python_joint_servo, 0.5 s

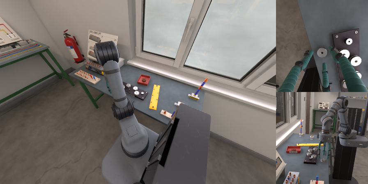R joints 33 2 18 116 -14 53 99, 448 -273 49, 1 -1 -100, 51 -86 1, 66. Torso joints 629. Base. Head -59 49. Camera -20 102 670, 34 -56 -75, -86 -51 0
arm.servo_j([0.584, 0.043, 0.309, 2.021, -0.246, 0.933, 1.728])
arm.gripper.move(0.066)
torso.move(0.629)
base.move(0.000, 0.000, 0.000)
head.move(-1.031, 0.854)

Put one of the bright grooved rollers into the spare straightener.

arm.servo_j([0.575, 0.061, 0.380, 2.077, -0.202, 0.783, 1.761])
